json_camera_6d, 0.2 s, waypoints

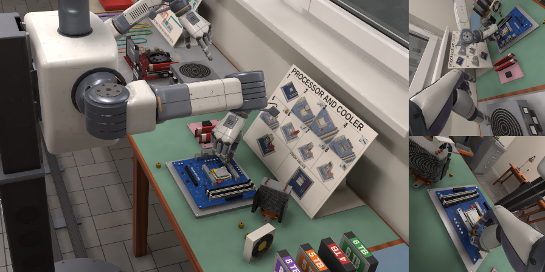R 70 68 1620, -8 82 57, -60 41 -68, 6, tips 16 31 124, 16 61 126, 7 44 74, -10 40 66, -21 39 59. L -18 -287 1785, 17 66 73, -68 -46 57, 65, tips 15 7 124, 15 -101 125, 6 -44 74, -10 -40 66, -21 -39 60. Camera 1008, 8 -82 -56
{"right": {"position": [0.070, 0.068, 1.620], "rotation": [0.793, 0.399, -0.460, -0.603, 0.410, -0.684], "gripper": 0.006, "thumb": [0.016, 0.031, 0.124], "index": [0.016, 0.061, 0.126], "middle": [0.007, 0.044, 0.074], "ring": [-0.010, 0.040, 0.066], "little": [-0.021, 0.039, 0.059]}, "left": {"position": [-0.018, -0.287, 1.785], "rotation": [-0.711, 0.596, -0.372, -0.682, -0.459, 0.569], "gripper": 0.065, "thumb": [0.015, 0.007, 0.124], "index": [0.015, -0.101, 0.125], "middle": [0.006, -0.044, 0.074], "ring": [-0.010, -0.040, 0.066], "little": [-0.021, -0.039, 0.060]}}

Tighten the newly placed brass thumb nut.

{"right": {"position": [0.070, 0.068, 1.620], "rotation": [0.793, 0.399, -0.460, -0.603, 0.410, -0.684], "gripper": 0.001, "thumb": [0.015, 0.034, 0.124], "index": [0.016, 0.056, 0.126], "middle": [0.006, 0.044, 0.074], "ring": [-0.010, 0.040, 0.065], "little": [-0.022, 0.039, 0.059]}, "left": {"position": [-0.018, -0.287, 1.785], "rotation": [-0.711, 0.596, -0.372, -0.682, -0.459, 0.569], "gripper": 0.064, "thumb": [0.015, 0.007, 0.124], "index": [0.015, -0.101, 0.125], "middle": [0.006, -0.044, 0.074], "ring": [-0.010, -0.040, 0.066], "little": [-0.021, -0.039, 0.060]}}
